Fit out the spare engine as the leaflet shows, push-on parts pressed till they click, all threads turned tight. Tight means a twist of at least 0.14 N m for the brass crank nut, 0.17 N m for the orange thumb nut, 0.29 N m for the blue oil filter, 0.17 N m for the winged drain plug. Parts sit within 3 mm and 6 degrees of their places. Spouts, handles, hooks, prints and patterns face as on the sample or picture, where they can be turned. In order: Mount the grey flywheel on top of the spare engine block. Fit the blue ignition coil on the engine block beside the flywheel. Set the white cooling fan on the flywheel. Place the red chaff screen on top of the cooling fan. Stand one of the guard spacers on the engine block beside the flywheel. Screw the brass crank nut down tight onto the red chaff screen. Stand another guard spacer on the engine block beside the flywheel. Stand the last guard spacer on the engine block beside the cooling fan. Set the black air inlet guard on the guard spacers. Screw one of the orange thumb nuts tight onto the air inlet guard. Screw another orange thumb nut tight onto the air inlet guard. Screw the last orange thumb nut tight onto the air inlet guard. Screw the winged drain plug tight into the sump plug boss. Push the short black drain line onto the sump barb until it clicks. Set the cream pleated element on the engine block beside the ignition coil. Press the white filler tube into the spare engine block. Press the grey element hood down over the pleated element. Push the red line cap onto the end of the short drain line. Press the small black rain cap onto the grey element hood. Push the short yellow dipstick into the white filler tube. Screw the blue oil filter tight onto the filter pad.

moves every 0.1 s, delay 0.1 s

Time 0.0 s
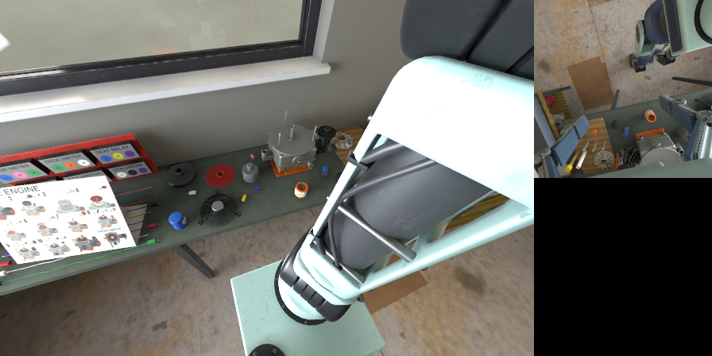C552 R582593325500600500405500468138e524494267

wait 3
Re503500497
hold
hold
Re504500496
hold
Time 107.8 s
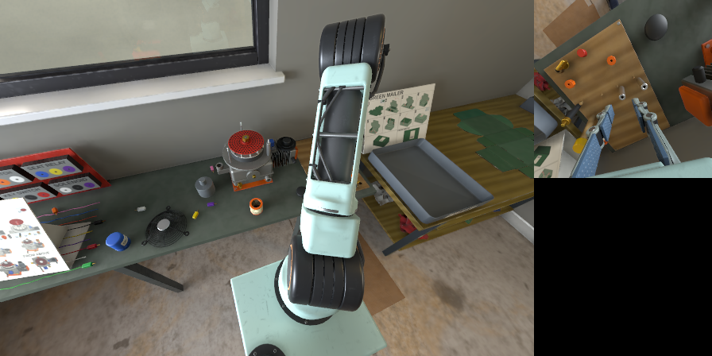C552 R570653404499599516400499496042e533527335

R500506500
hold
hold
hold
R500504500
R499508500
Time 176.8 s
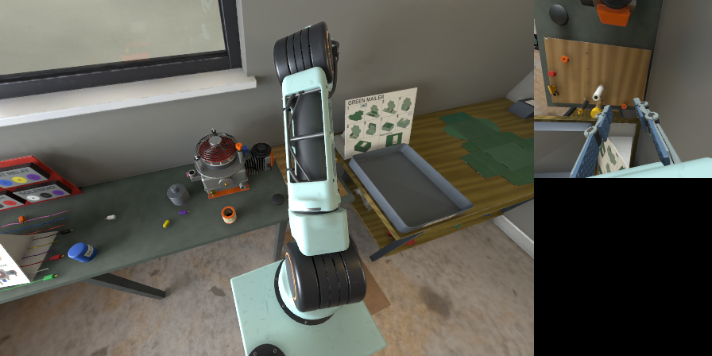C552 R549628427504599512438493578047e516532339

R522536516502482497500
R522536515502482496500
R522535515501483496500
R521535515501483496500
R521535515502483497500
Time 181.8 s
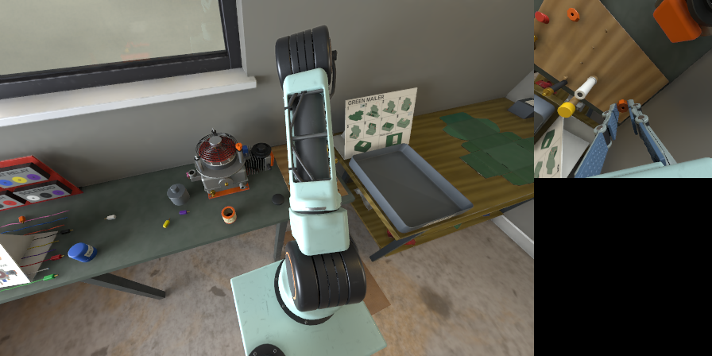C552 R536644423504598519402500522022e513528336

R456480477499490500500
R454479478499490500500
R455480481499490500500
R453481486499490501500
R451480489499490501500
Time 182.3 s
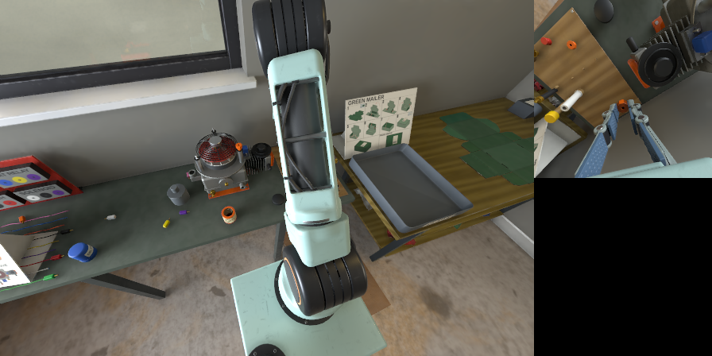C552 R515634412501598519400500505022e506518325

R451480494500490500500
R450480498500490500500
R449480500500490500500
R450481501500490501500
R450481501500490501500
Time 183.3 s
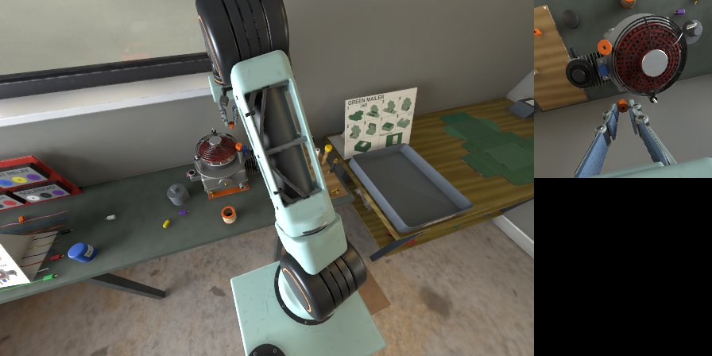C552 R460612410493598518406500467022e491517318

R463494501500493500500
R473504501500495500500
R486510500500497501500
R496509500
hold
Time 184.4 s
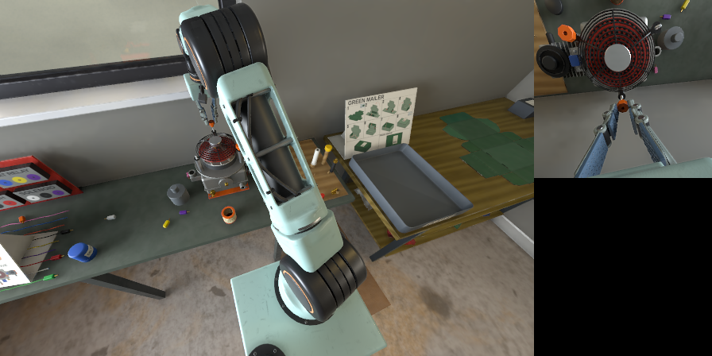C552 R443612410490598518410499456022e486522321

R500502499501500500500
R501505499
R501506500501500500500
R500506500501500500500
R500506500
R500505500
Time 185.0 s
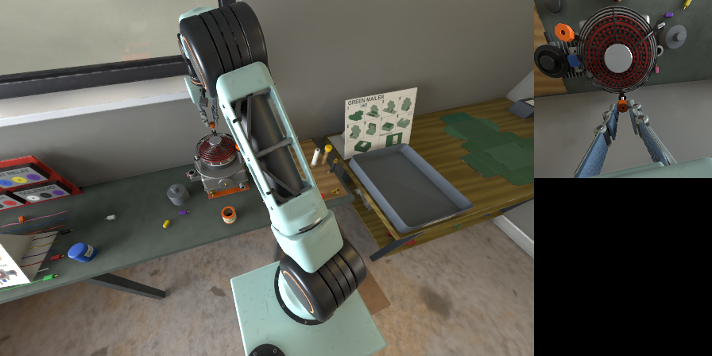C552 R443614410490598519410500456022e485522320

R500506500
R500506500
R500506500
R500505500
R500505500e495502499
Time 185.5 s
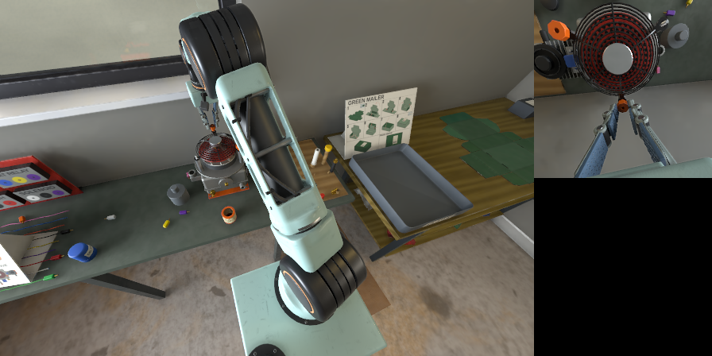C552 R443617410490598519410500456022e485522321

hold
R500500500
hold
hold
hold
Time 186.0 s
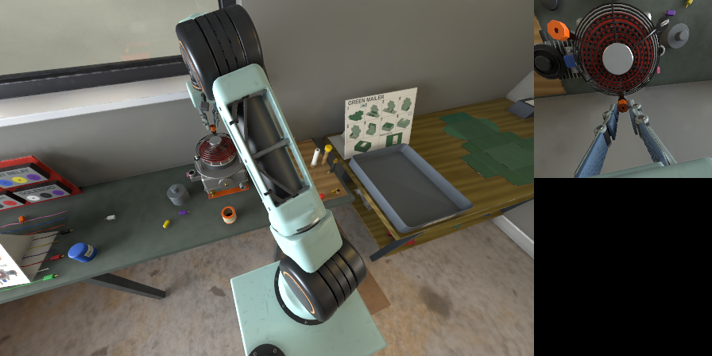C552 R443617410490598519410500456022e484522320

hold
hold
R500501500498522504507
R500501500496545509500
R500501500495553511500
R500501500494553512500
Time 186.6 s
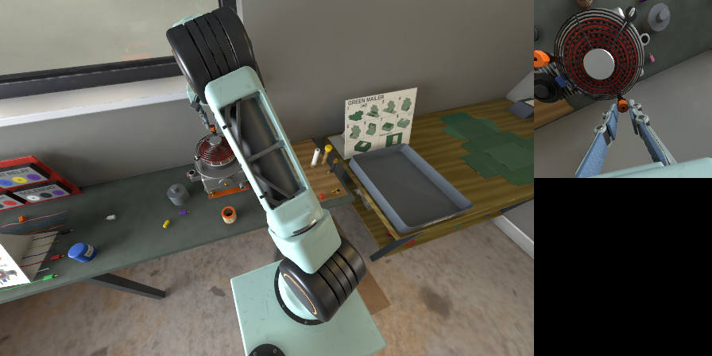C552 R443617410491598520400492498023e482523319

R500501500495553512500
R500500499496554512500
R500500499496554512500
R500500499495553512500
R499501499495553512500
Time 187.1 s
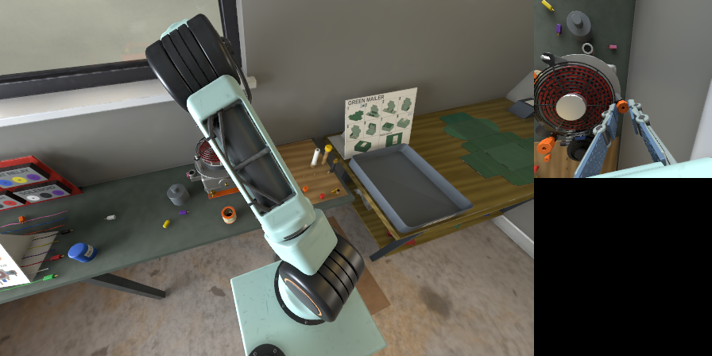C552 R443618410491598519449479583024e476525316

R499501499496554512500
R499501499496553511500
R499501499495554511500
R499501499495554512500
R499501499495549511500
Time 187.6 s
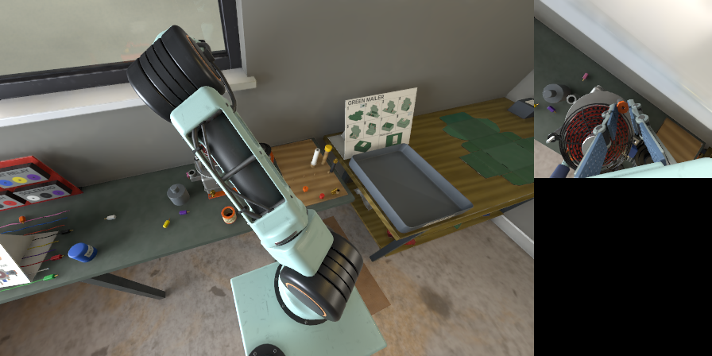C552 R443618410491597520547486587024e470527313

R499501500496531507500
R499501500498511502500
hold
hold
R499501499499500501510
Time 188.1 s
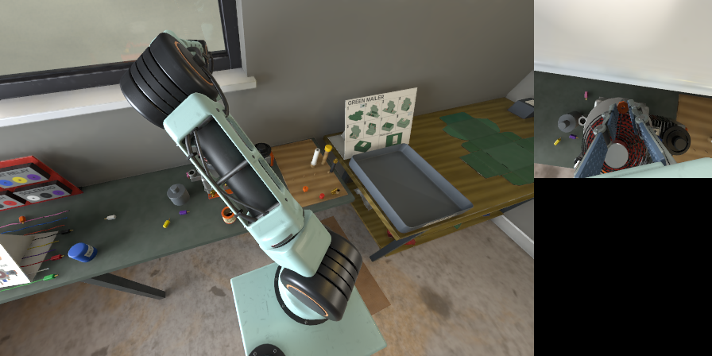C552 R443617410491597521577494563023e467529312

R499501499500498500508
R500500500502480496500
R500498500504460492500
R501498500505451490500
R501498500505450489500
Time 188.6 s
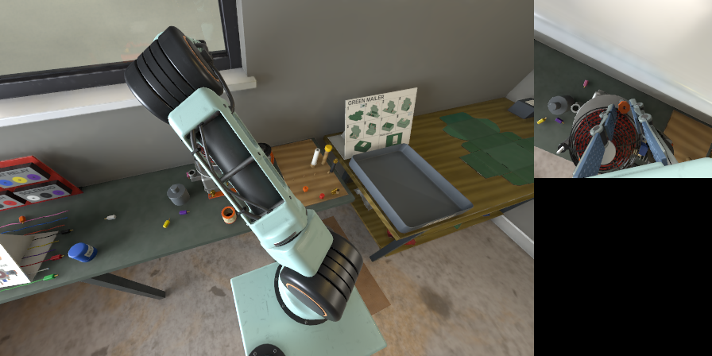C552 R443617409490597520546487588031e469527313

R501498500505449489500
R500498500505448489500
R501498500504450490500
R500499500504449490500
R500500500505449490500
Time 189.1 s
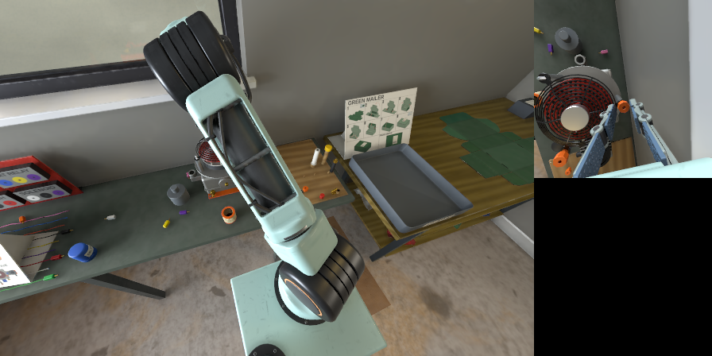C552 R443617409490598519452478585031e476524315

R500500500505449490500
R500500500505449489500
R501500501505449489500e507499504
R500500500505449490500
R500500499505449490500
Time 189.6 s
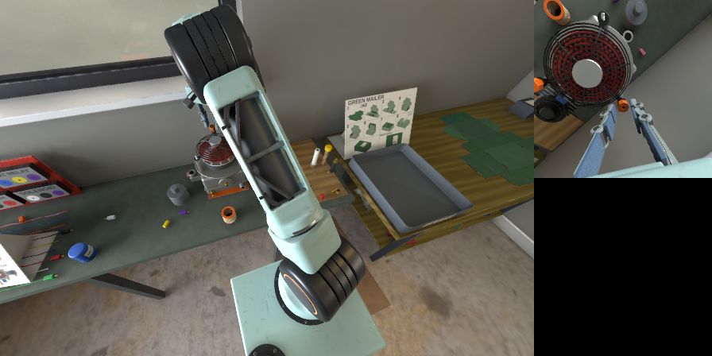C552 R443616409491598520401489507031e482522318

R501500500505449489500
R500500500505449489500
R499500500505448489500
R500500500505449489500
R501501501504450490500
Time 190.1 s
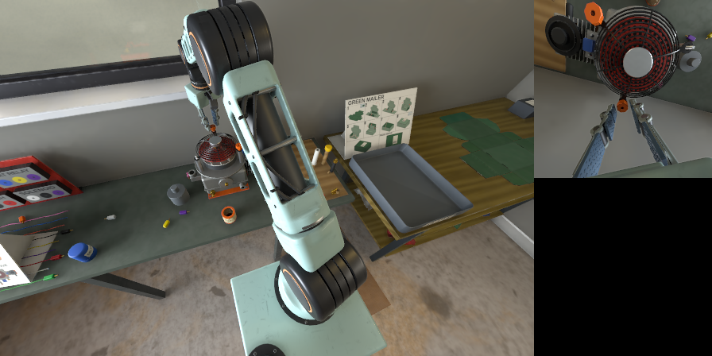C552 R443616409491598520447512416031e488521321

R500502501504450490500
R500502501505450490500
R500502500505450490500
R500502500505449489500
R500502500504457491489
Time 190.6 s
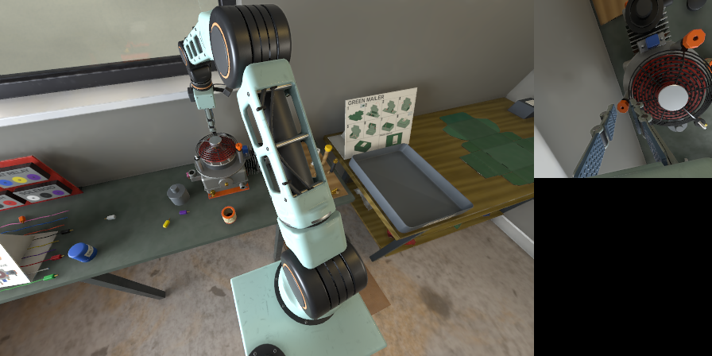C552 R443617410491598520531522407031e493522325

R500501500501493499500
R500500500497533507500
R501500499495551510500
R500500499494554511500
R500500499494555511495
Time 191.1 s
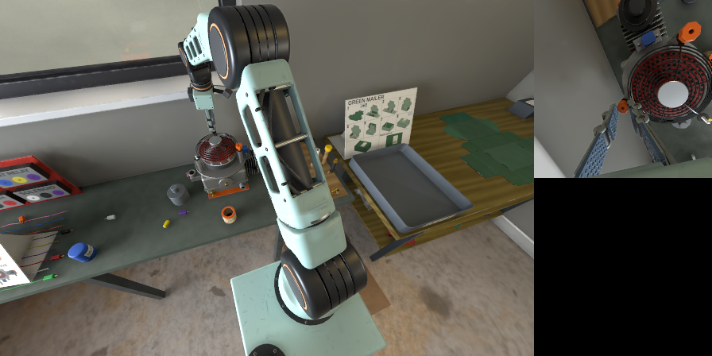C552 R443617410491598520504521402024e493522324

R500501499494554511500
R500501499495554511500e486501493
R500501499494555512500
R500501499494553511500
R500501499494553511500
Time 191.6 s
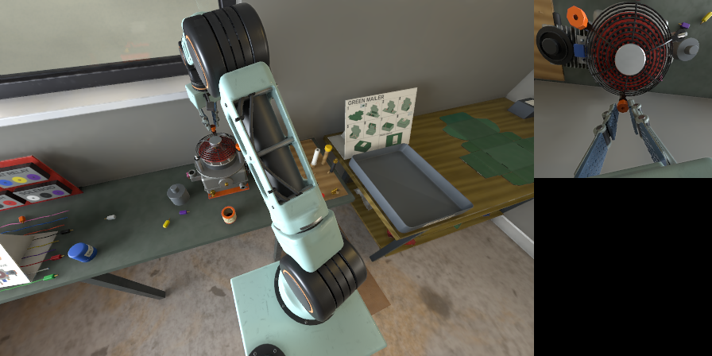C552 R443617410491598520411501455023e485522320

R500501499495554512500
R500500499495554512500
R500500499494555512500
R500499499494554512500
R500499499496554512500
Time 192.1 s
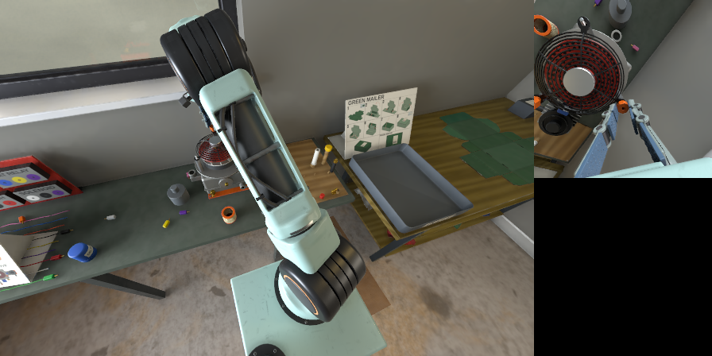C552 R443618410491598519412484545024e480524318

R500499499496554512500
R500499499495554512500e487503492
R500499499495554512500
R499500499496554512500
R499500499496555512500
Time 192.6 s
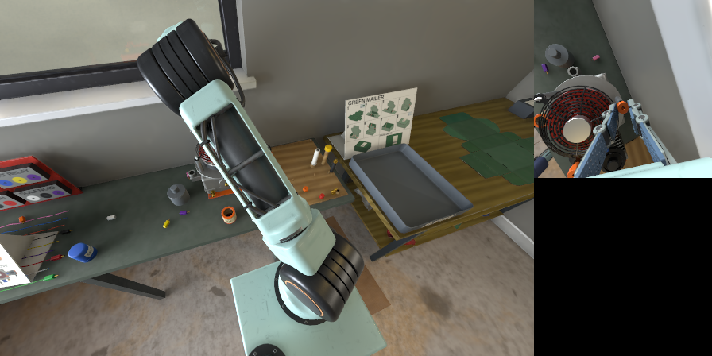C552 R443618410490598520506481598024e472526314

R499500499495555512500
R499500499495550510500
R499500499496531506500
R499500499498511503500
hold
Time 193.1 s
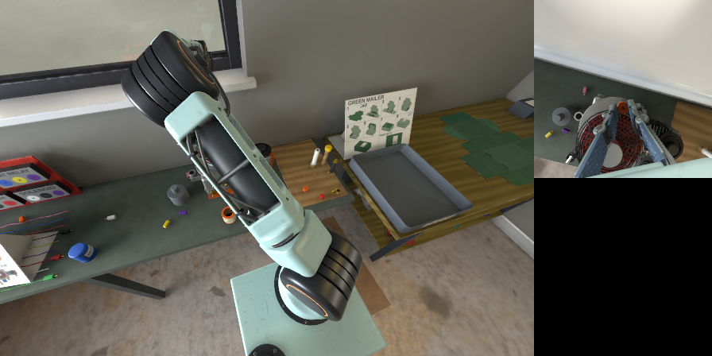C552 R443618410491597521570491571023e468528312

hold
R499500498499500500510
R499500498500498500508
R500500498501480496500
R501499500503459492500
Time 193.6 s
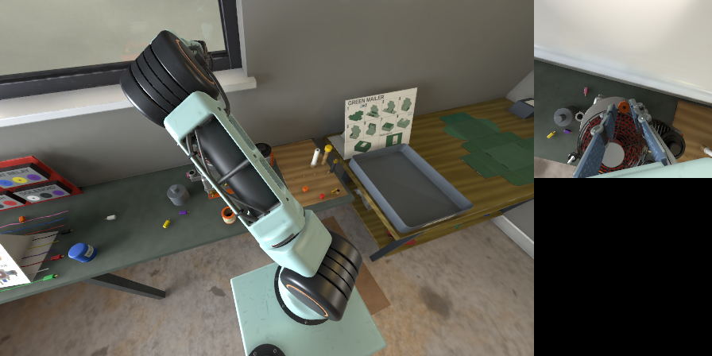C552 R443618409490597521567491574031e468528312

R501498501504450490500
R500497501505449490500
R500498500505449490500
R500499500505449490500
R500499500505448489500
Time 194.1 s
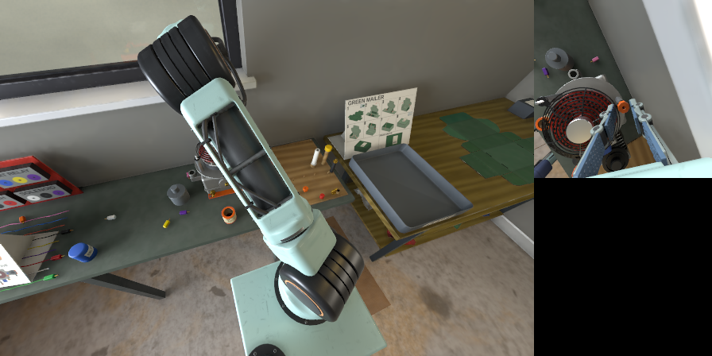C552 R443617409490598520469478593031e475524315

R501500500505450489500
R500500500505449490500e509497503
R500500500505450490500
R500500500505450490500
R501500500505449489500
